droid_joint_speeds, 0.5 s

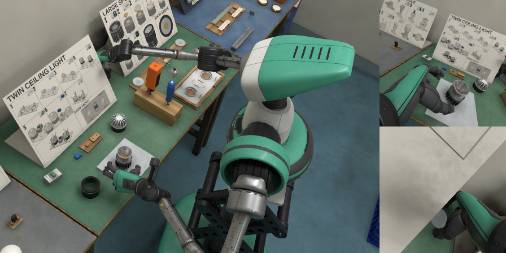R joints 61 28 -52 49 34 -51 35, 702 -291 14, 2 1 -100, 97 -23 2, 67, tips 14 5 124, 24 88 125, 7 88 125, -10 40 66, -22 39 60. L joints -5 68 -26 130 3 -25 119, 430 148 82, 28 -77 -58, -94 -34 -1, 80, tips 15 1 124, 24 -94 126, 7 -94 125, -10 -40 66, -21 -39 59. Torso joints 269. Base. Camera 208 972 1384, 3 -64 -77, -95 -26 18

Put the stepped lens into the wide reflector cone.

[0.00, 0.02, 0.00, 0.04, 0.00, -0.02, 0.01, 0.30, 0.002, 0.000, 0.001, 0.000, 0.000, 0.000, 0.000, 0.000, 0.000, 0.000, 0.000, 0.000, 0.000, 0.000, 0.000, -0.01, 0.00, 0.01, 0.00, -0.01, 0.00, 0.01, 0.17, 0.000, 0.000, 0.000, 0.000, 0.000, 0.000, 0.000, 0.000, 0.000, 0.000, 0.000, 0.000, 0.000, 0.000, 0.000, 0.000, 0.000, 0.000, 0.000]
